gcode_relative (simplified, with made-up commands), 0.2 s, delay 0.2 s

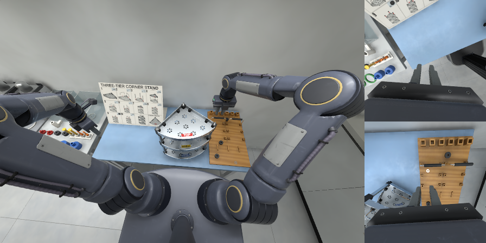R 501 -179 210, 0 0 -100, 6 -100 0, 22. L 309 476 231, 0 0 -100, -50 -86 0, 20. Base. Camera 43 6 785, 55 4 -84, 8 -100 0

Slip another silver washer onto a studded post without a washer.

T1 G91 G1 X1.5 Y-3.9 Z-50.3 A0.0 B-0.2 C-0.8 S21.8
